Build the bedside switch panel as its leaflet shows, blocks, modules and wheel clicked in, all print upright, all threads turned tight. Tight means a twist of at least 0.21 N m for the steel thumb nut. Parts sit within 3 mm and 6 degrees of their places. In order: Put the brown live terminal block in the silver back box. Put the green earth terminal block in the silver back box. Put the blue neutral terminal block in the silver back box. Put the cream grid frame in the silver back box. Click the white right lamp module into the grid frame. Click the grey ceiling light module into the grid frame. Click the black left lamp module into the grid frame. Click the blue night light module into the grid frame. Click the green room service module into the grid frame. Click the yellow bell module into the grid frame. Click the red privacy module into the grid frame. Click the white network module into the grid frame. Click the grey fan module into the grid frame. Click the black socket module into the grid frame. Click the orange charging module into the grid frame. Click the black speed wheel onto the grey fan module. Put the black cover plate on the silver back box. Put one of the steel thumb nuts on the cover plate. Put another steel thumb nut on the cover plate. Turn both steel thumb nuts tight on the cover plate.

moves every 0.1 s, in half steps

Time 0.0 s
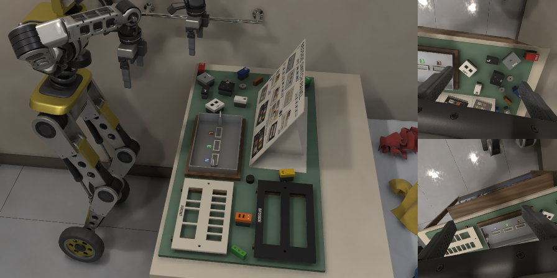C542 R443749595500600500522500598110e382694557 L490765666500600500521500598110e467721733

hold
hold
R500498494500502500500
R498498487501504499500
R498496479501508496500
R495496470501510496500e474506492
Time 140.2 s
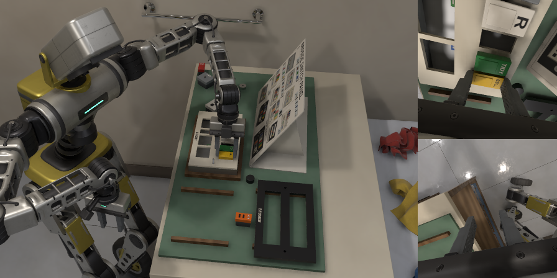C542 R436799486500600500404500527040e379741442 L516812573499597476599499489047e498740652

L499536501
L499524501
L499512501
L499504501
L499498501
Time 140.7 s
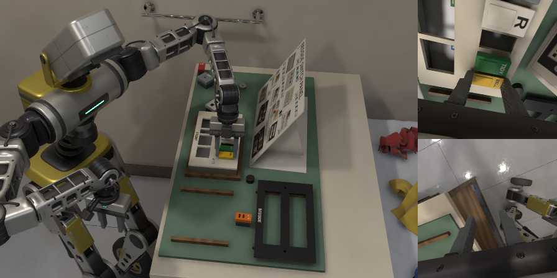C542 R436799486500600500404500527040e379742441 L516812573499597475599499489047e497740653

L500496500
hold
hold
hold
L500500500
L500504500501500501510
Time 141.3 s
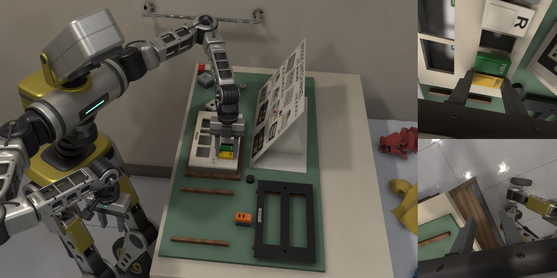C542 R436799486500600500404500527040e379741442 L516812573498597476599499489047e497740653

hold
L499502501
hold
hold
L500500500
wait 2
L500474500
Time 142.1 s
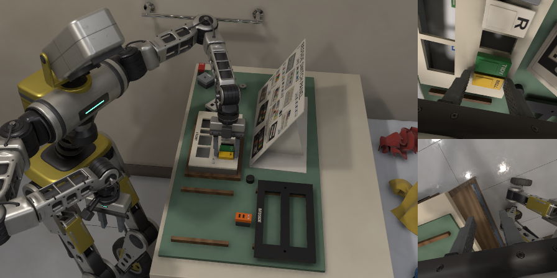C542 R436799486500600500404500527040e379741442 L516812573497597476599500489057e497740653

L500448500
L499438501
L500442500
L500466500
L500490500
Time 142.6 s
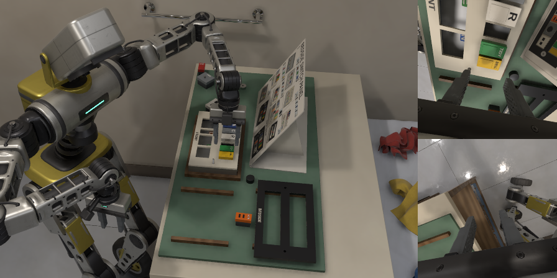C542 R436799486500600500404500527040e379741442 L516799573498597476599500489057e496739655

hold
hold
hold
B500500505
B500500515
B500500526
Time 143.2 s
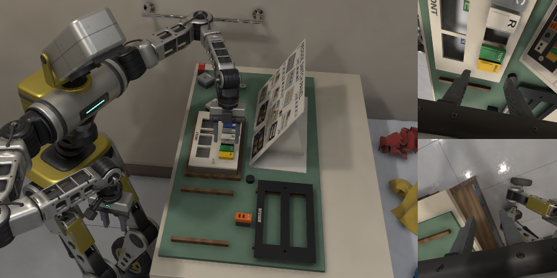C542 R438799486500600500403500525040e381741441 L516799575498597476600500491057e494739656

L499500501 B500500537
R501500501 L499500501 B500500546
B500500554
B500500561
B500500567
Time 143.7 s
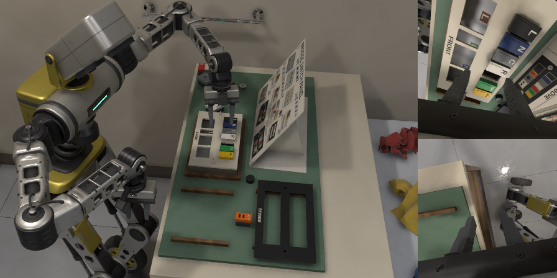C542 R452799495500600500400500506040e406741441 L513799597503597476600500510057e476739673

L500500503 B500500572
B500500576
B500500577
B500500577
R500500500 L500500500501500499500 B500500576
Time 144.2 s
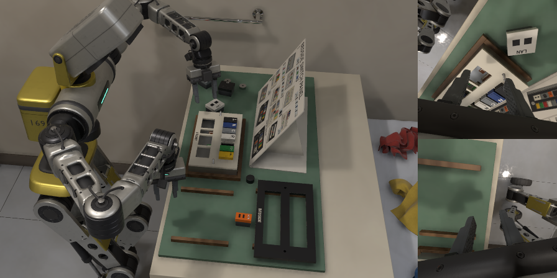C542 R473799517500600500403500474040e442741449 L497799633510597478591500541057e442739692

B500500573
B500500569
B500500564
L501500499 B500500557
B500500548
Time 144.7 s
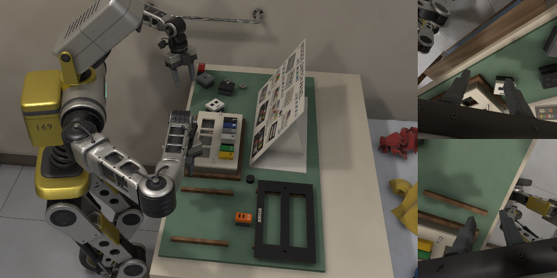C542 R483799537500600500413500451040e471741464 L479799656516597482578499562057e409739699

B500500539
B500500529
L500500497 B500500519
R500500497 B500500509
L501500499
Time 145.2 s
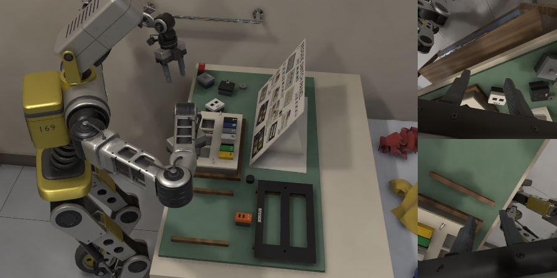C542 R485799544500600500417500444040e481741472 L471799662517597483573499568057e396739700

hold
hold
hold
L500508525500494497503
L502514555500486497500
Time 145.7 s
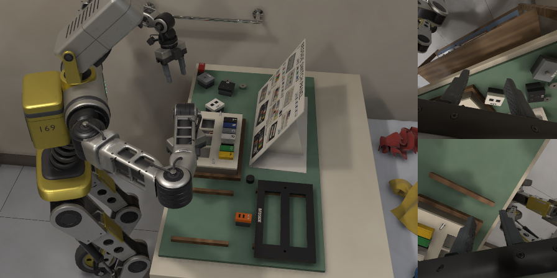C542 R485799544500600500417500444040e481741472 L472800666519597484571498571060e395739700

L514518583499470493500
L529516601497456489500
L547512610496446484500
L561506607493442482500
L569504601490446482500
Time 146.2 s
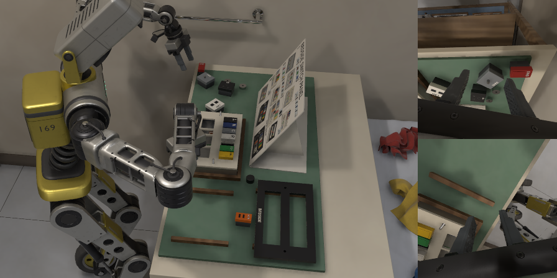C542 R485799544500600500417500444040e481741472 L483803694537593491532496595060e391742700

L570506594491452483500
L557514573493466487500
L540524548494480492500e535494498
L521524524499490496500e521494498
L507516507
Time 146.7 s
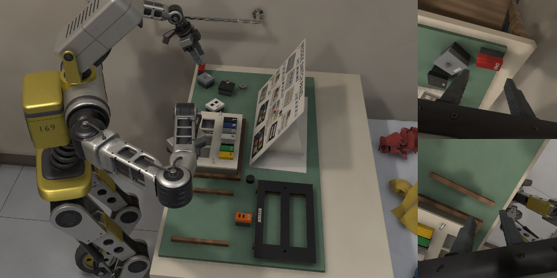C542 R485799544500600500417500444040e481741472 L494808708546589496509500600060e400741700

L500508500
hold
hold
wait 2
R507500470 L500478500504506501500
R515500436 L501460499509514503500
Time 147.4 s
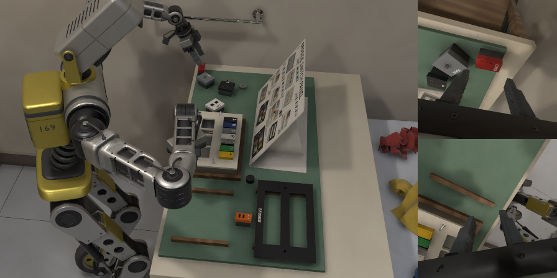C542 R486799542500600500417500444040e479742470 L494807709545589497511498599060e400741700

R522500406 L503464494521532510500
R524500392 L503484494534550517478
R523500402 L503496494538560521500
R517500422 L501500493538564524500
R511500457 L501504496536566524500e539478491
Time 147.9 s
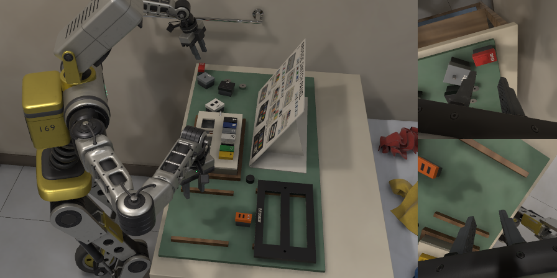C542 R492799516500600500417500444040e458744452 L494802707531595506556477579038e406738699

R504500487 L500506497531566525500
L501508499529566528500
L499512499527566529500
L497514500526566531500
L496514501522564532500
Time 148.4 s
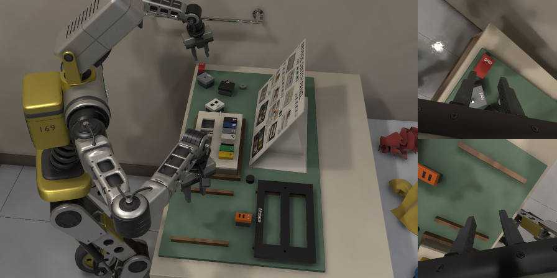C542 R492799515500600500417500444040e457744452 L494804706514597517594481529038e417734696

L497514500514554528500
L499514501510540521500
L499516501506522511500
L499516501e504514501
L500510500500500500500e497514503
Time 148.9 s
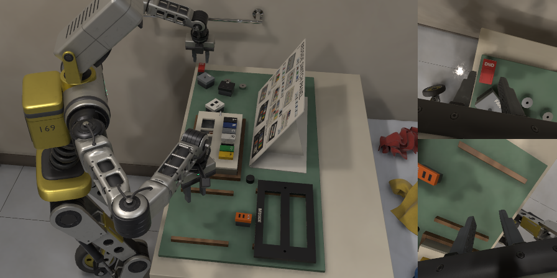C542 R492799515500600500417500444040e457744452 L494809707503597525600500490038e423735694

hold
hold
L500498500
hold
hold
L501520499
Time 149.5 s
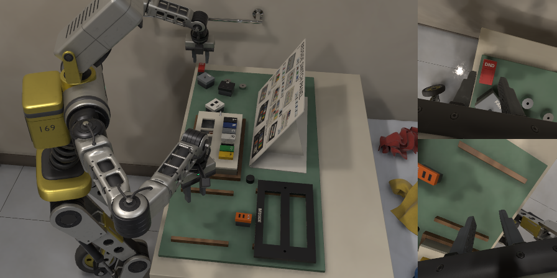C542 R492799515500600500417500444040e457744452 L494809707503597525600499491038e423736694

L503538497499500501500
L503538497
L501526499
L500512500
hold
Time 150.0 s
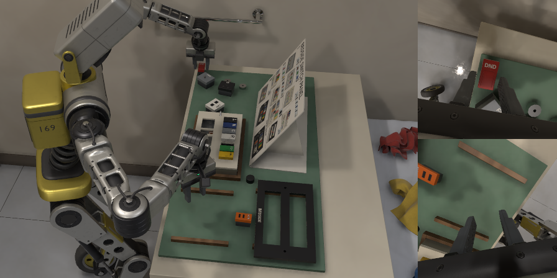C542 R492799515500600500417500444040e457744452 L494817706502597524600500491038e425739694

hold
L500500500500500500462
hold
hold
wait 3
L500474500
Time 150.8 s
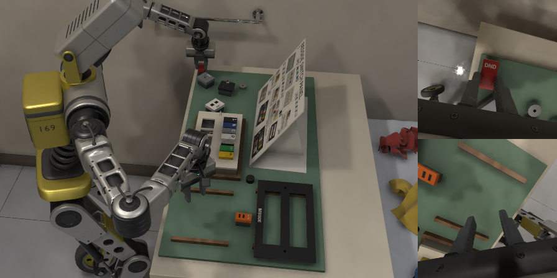C542 R492799515500600500417500444040e457744452 L494817706502597524600500491025e425739694

L500444494
L503422475499508501500
L506416450497520503500
L513432421497528503500
L519458398496534501500e517476488
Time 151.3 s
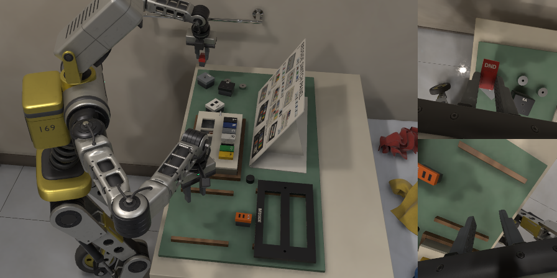C542 R492799515500600500417500444040e457744452 L495800698504597523598501481025e423732694

L520480385494540503500e528478483
L521492381494546503500e538484478
L521498381496552501500
L521502381496554501500
L521502381496556501500
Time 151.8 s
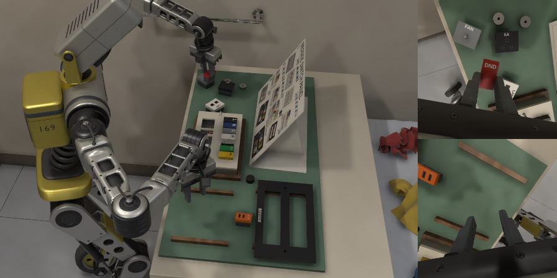C542 R492799515500600500417500444040e457744452 L502795663511598515578501437025e433728688

L521502381497556500500
L520500380497556497500e552494458
L520500380499556496500e550492454
L521500381499554496500e552496450
L521500381499552496500e552498444
